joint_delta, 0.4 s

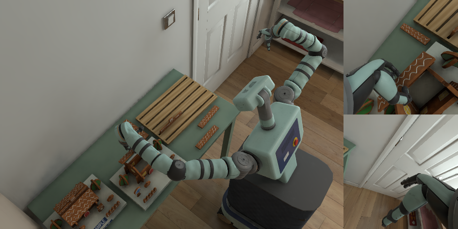R joints 112 122 -36 118 157 -142 112, 378 -411 295, 0 0 -100, 87 -50 0, 81, tips 13 -10 103, 18 89 104, 3 90 105. L joints 122 79 -92 59 143 -112 38, 617 431 126, -51 4 -86, -86 6 51, 17, tips 14 -18 91, 14 -59 92, 5 -37 53. Torso joints 80. Base. Camera -49 936 1647, 35 -43 -83, -81 -58 -4

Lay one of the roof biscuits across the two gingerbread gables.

L487502501507498511495485t501496499i501507498m500500500 B500500500
